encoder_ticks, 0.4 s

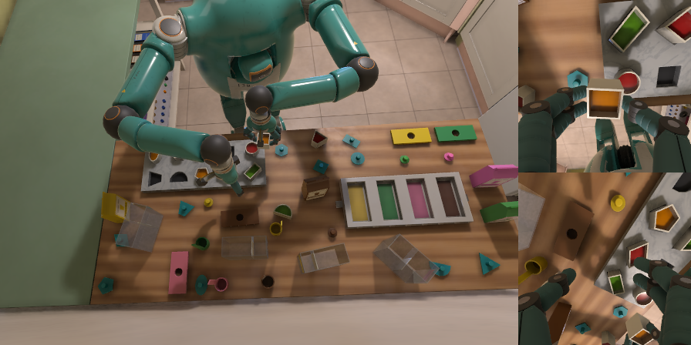R joints 95 59 -60 94 -86 100 38, 510 -185 1002, -1 0 -100, -95 -33 1, 73, tips 0 -45 146, 12 44 147, -12 45 147. L joints 103 30 -66 101 -87 97 -18, 385 -43 972, -2 1 -100, -37 -93 0, 37, tips 0 27 145, 12 -27 146, -12 -27 146. Torso joints 452. Base. Camera 827 -136 1841, -36 5 -93, 28 96 -6
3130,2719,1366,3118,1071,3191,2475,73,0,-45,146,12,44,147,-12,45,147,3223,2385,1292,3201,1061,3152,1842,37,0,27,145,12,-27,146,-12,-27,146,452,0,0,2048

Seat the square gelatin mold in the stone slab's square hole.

3140,2697,1356,2961,1038,3193,2134,74,0,-46,146,12,45,147,-12,45,147,3267,2207,1264,3058,1039,3126,1938,23,0,12,140,12,-16,143,-12,-15,143,452,0,0,2048
